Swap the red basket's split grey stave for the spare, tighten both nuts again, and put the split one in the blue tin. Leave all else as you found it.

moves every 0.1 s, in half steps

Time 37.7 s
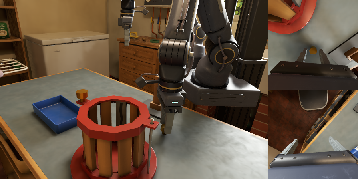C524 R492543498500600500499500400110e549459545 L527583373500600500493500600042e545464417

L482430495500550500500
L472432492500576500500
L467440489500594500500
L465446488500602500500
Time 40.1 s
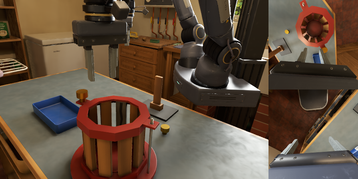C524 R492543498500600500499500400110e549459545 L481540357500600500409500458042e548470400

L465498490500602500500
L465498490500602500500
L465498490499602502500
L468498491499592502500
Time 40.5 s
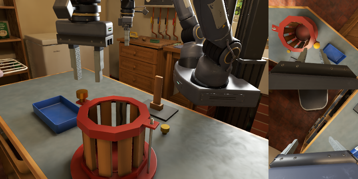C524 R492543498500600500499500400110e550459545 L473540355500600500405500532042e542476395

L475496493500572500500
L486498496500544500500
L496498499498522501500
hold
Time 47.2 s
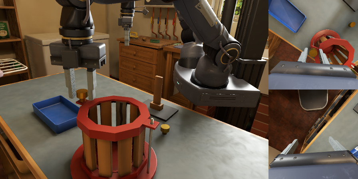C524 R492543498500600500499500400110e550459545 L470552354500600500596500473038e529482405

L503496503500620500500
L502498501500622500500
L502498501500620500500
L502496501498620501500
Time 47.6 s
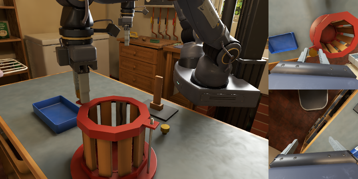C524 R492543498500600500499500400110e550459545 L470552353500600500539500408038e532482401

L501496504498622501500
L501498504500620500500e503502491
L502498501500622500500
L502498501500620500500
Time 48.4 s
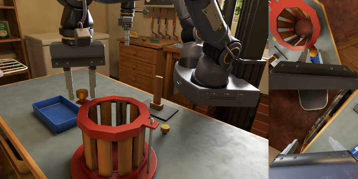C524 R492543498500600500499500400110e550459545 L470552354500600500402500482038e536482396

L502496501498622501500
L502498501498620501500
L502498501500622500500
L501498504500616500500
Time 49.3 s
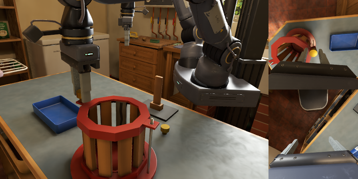C524 R492543498500600500499500400110e550459545 L470552353500600500440500580038e539483391

L502498501500494500500
L502496501500482500500
L501498502500442500500
L501498504500402500500
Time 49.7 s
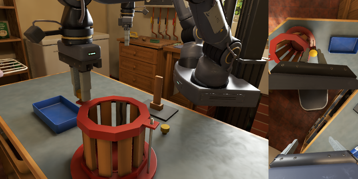C524 R492543498500600500499500400110e550459545 L470551353500600500425500566026e538483392

L502498501500384500500
L502498501500378500500e487496521
L502498501500378500500
L502498501500376500500
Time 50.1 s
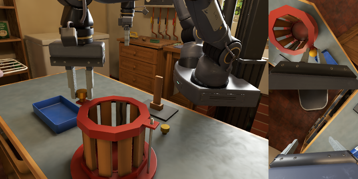C524 R492543498500600500499500400110e549459545 L470551353500600500401500485026e536481395

L502498501500378500500
L502498501500378500500
L502498501500378500500
L502498501500376500500
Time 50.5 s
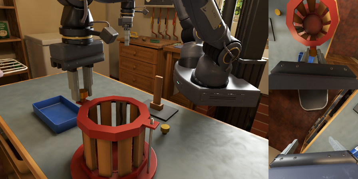C524 R492543498500600500499500400110e549459545 L470551353500600500450500413026e534481398

L502498501500378500500
L502498501500378500500
L502498501500378500500
L502498501500378500500
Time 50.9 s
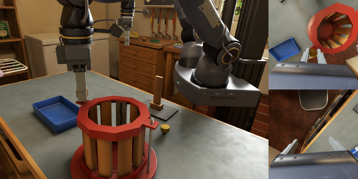C524 R492543498500600500499500400110e549459545 L470551354500600500537500407026e532481401

L502498501500380500500
L502498501501380502500
L502498501501378502500e482508518
L502498501501378502500
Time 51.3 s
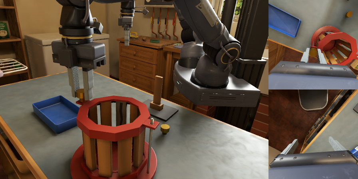C524 R492543498500600500499500400110e550459545 L470551354500600500596500471026e529482405

L502498501501378502500
L502498501501378502500
L502498501500378500500
L502498501500378500500
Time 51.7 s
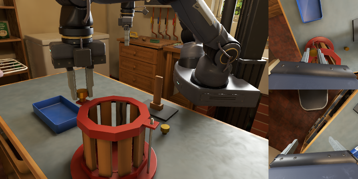C524 R492543498500600500499500400110e550459545 L470551354500600500583500556026e527483408

L502498501500378500500
L502498501500386500500
L502498501500428500500
L502498501500474500500
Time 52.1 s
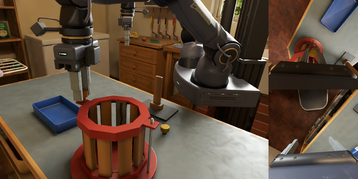C524 R492543498500600500499500400110e550459545 L470551354500600500522500597026e525484410

hold
hold
L502498501500506500512
L502498501500518500500
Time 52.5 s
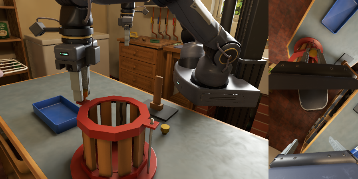C524 R492543498500600500499500400110e550459545 L470551354500600500522500598026e525485410

L502498501500558500500
L502498501500598500500
L502498501500618500500
L502498501500622500500
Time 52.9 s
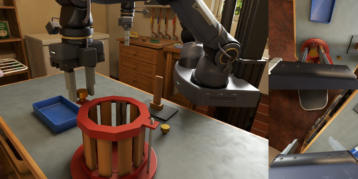C524 R492543498500600500499500400110e550459545 L470551353500600500574500567038e527483407

L502498501500620500500e508496491
L501498504500622500500
L501498504500622500500
L502496501500622500500
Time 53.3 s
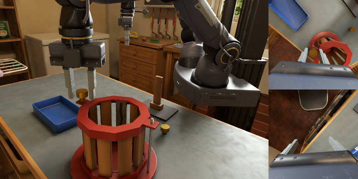C524 R492543498500600500499500400110e549459545 L470552354500600500599500484038e529482405

L502496501500620500500
L502498501500624500500
L501498504500620500500
L503496503500622500500
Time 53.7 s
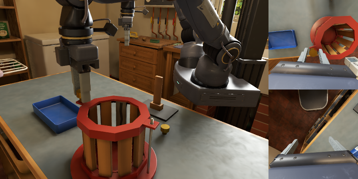C524 R492543498500600500499500400110e549459545 L470551353500600500549500413038e532482401

L503496503501620502500
L502498501501620502500
L501498502498620501500e504504493
L501498502498620501500
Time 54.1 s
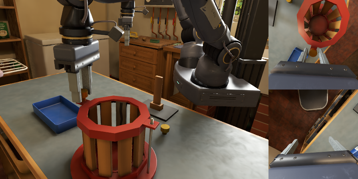C524 R492543498500600500499500400110e550459545 L470551353500600500463500407038e534481399

L501498504498620501500
L502496501500620500500
L502496501500620500500
L502498501500622500500
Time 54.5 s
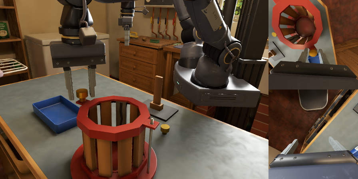C524 R492543498500600500499500400110e550459545 L470551353500600500405500470038e536482396

L503498503498622501500
L503498503498624501500
L502498501500620500500
L501498502500612500500
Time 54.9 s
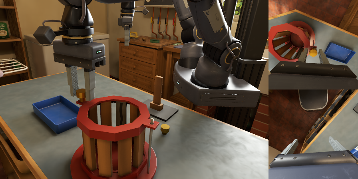C524 R492543498500600500499500400110e550459545 L470551353500600500417500556038e538482393

L501498502500572500500
L503498503500528500500
hold
hold
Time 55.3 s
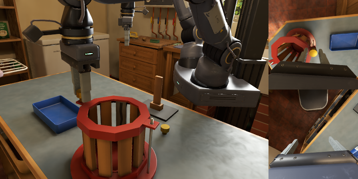C524 R492543498500600500499500400110e550459545 L470551354500600500440500580038e539483391

L502496501500492500478
L502496501500480500500
L501498502500442500500
L501498502500402500500
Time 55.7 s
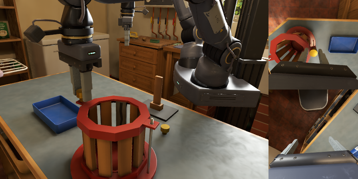C524 R492543498500600500499500400110e550459545 L470551353500600500425500567028e538483392

L501498504498380501500
L502498501498380501500
L502498501500380500500e487496519
L502498501500378500500
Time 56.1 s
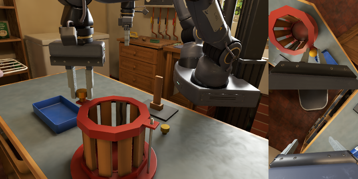C524 R492543498500600500499500400110e550459545 L470551353500600500401500485026e536482395

L502498501500378500500
L502498501500378500500
L502498501501378502500
L501498502501380502500
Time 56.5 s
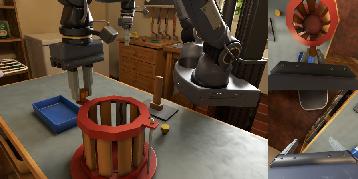C524 R492543498500600500499500400110e549459545 L470551353500600500450500413026e534481398

L502498501500378500500
L502498501500378500500
L502498501500378500500
L502498501500376500500
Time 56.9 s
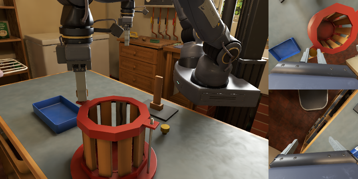C524 R492543498500600500499500400110e549459545 L470551354500600500537500407026e532481401

L502498501500380500500
L502498501501376502500e482508518
L502498501501378502500
L502498501500378500500
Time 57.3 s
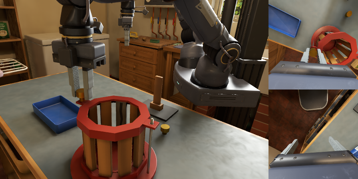C524 R492543498500600500499500400110e550459545 L470551354500600500595500470026e530482405

L502498501500376500500
L502498501501378502500
L502498501501380502500
L502498501500378500500
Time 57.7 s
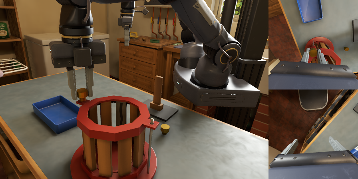C524 R492543498500600500499500400110e550459545 L470551354500600500582500557026e527483408

L502498501500380500500
L502498501500386500500
L504498501500430500500
L504498501500474500500
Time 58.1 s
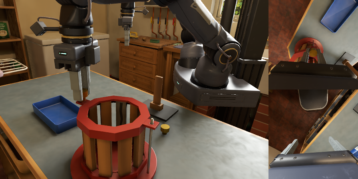C524 R492543498500600500499500400110e550459545 L470551354500600500522500598026e525484410

hold
hold
L502498501500506500512
L502498501500520500500
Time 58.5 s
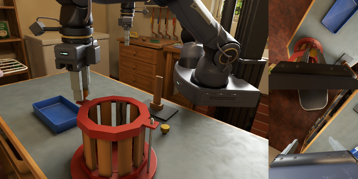C524 R492543498500600500499500400110e550459545 L470551354500600500521500598026e525484410

L502498501500560500500
L502498501500598500500
L502498501500618500500e506496492
L502498501500620500500
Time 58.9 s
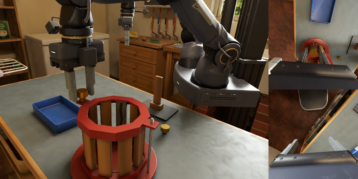C524 R492543498500600500499500400110e550459545 L470551353500600500574500568038e527483408

L501498504500622500500
L502496501498622501500
L502496501498624501500
L503498503500622500500
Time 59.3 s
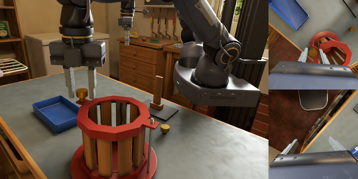C524 R492543498500600500499500400110e549459545 L470551353500600499599500484038e529482405

L501498504500622500500
L502498501500620500500
L502498501500622500500
L502496501500622500500
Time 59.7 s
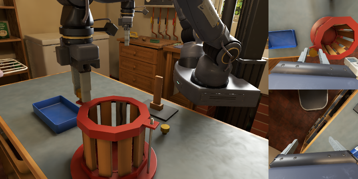C524 R492543498500600500499500400110e549459545 L470551353500600500550500413038e532481401

L501496504500622500500
L501498504498624501500
L501498502498622501500
L502498501500622500500e503504491
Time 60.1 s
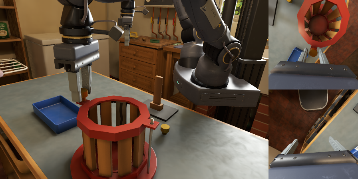C524 R492543498500600500499500400110e549459545 L470551354500600500463500407038e534481398

L502498501500620500500
L501498504500622500500
L502496501498622501500
L502496501498620501500
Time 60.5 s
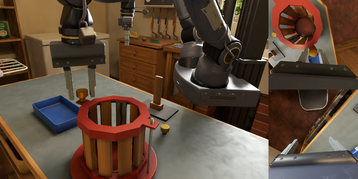C524 R492543498500600500499500400110e549459545 L470551353500600500404500471038e536481396

L503498503500620500500
L501498504500620500500
L502498501500620500500
L502498501500612500500
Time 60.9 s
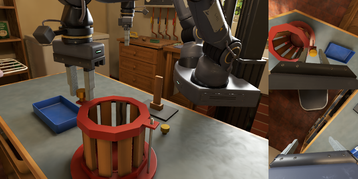C524 R492543498500600500499500400110e549459545 L470551354500600500417500556038e538482393

L502498501500572500500
L501498504500528500500
hold
hold
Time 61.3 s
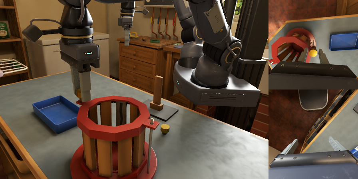C524 R492543498500600500499500400110e549459545 L470551354500600500440500580038e538483392

L502498501498494501478
L502498501498480501500
L502496501501442502500
L502496501501404502500
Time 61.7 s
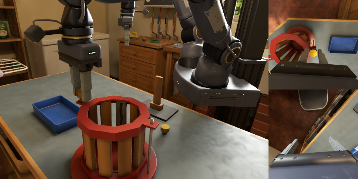C524 R492543498500600500499500400110e549459545 L470551353500600500425500566026e538482392

L503496503500382500500
L503496503500380500500
L503496503500380500500
L502496501500380500500
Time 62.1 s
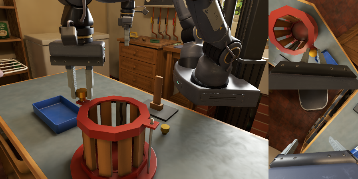C524 R492543498500600500499500400110e549459545 L470551353500600500401500485026e537481395

L502496501501380502500e484502517
L502496501501380502500
L502496501500378500500
L502498501501380502500
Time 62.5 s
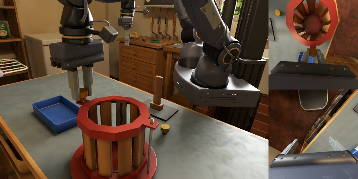C524 R492543498500600500499500400110e550459545 L470551353500600500450500414026e534481399

L502498501501380502500
L502498501500378500500
L502498501500380500500
L502498501500380500500
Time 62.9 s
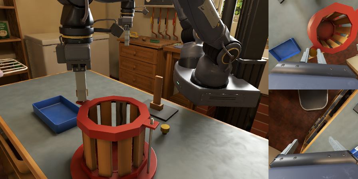C524 R492543498500600500499500400110e550459545 L470551354500600500535500406026e532481401

L502498501500378500500
L502498501501380502500
L502498501501378502500
L502498501501376502500
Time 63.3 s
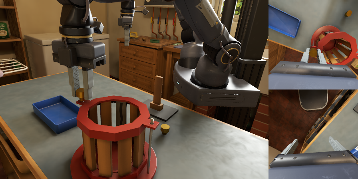C524 R492543498500600500499500400110e550459545 L470551354500600500595500469026e530482404

L502498501501380502500e482508516
L502498501501378502500
L502498501501380502500
L502498501501380502500
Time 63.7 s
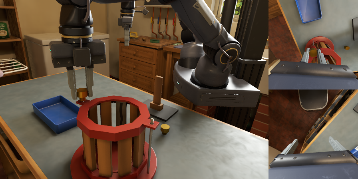C524 R492543498500600500499500400110e550459545 L470551354500600500584500554026e527483408

L502498501500378500500
L502498501500380500500
L502498501500378500500
L502498501500390500500
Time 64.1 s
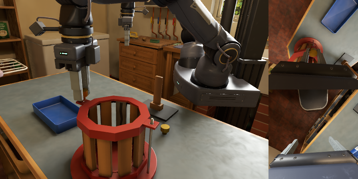C524 R492543498500600500499500400110e550459545 L470551354500600500511500599026e525485410

L504498501500428500500
L504498501500472500500
hold
hold
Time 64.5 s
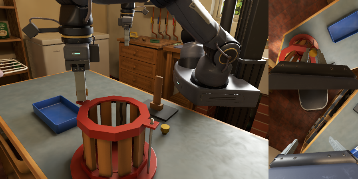C524 R492543498500600500499500400110e550459545 L470551354500600500479500598026e524485411

L502498501500506500512
L502498501500520500500
L502498501500558500500
L502498501500598500500
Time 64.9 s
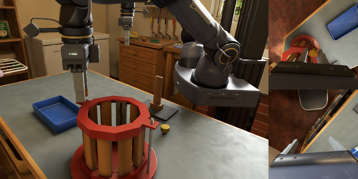C524 R492543498500600500499500400110e550459545 L470551354500600500498500600038e524485410

L502496501498618501500e508494491
L503496503501622502500
L501498504500620500500
L502498501500620500500
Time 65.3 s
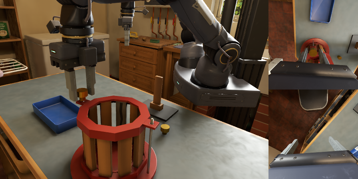C524 R492543498500600500499500400110e550459545 L470551353500600500575500566038e527483408

L501498502500622500500
L501496502500622500500
L502496501498620501500
L503498503498620501500
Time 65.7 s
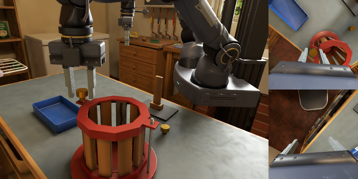C524 R492543498500600500499500400110e550459545 L470551353500600500598500482038e530482404

L503498503500620500500e505498490
L502498501500622500500
L501498502500620500500
L503498503500620500500
